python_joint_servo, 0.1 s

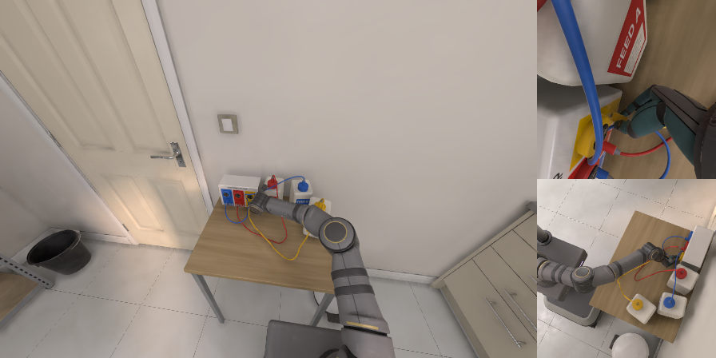R joints 2 76 64 68 91 -44 11, 622 337 43, 61 70 -38, -1 -47 -88, 2, tips 13 29 104, 13 50 106, 6 37 52. Torso joints 515. Base. Camera 25 170 699, 78 10 -62, 13 -99 0
arm.servo_j([0.038, 1.324, 1.114, 1.190, 1.594, -0.774, 0.192])
arm.gripper.move(0.002)
arm.move_thumb(0.013, 0.029, 0.104)
arm.move_index(0.013, 0.050, 0.106)
arm.move_middle(0.006, 0.037, 0.052)
torso.move(0.515)
base.move(0.000, 0.000, 0.000)

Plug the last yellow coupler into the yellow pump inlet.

arm.servo_j([0.036, 1.325, 1.113, 1.183, 1.593, -0.772, 0.189])
arm.move_thumb(0.013, 0.028, 0.104)
arm.move_index(0.013, 0.051, 0.106)
arm.move_middle(0.006, 0.038, 0.053)
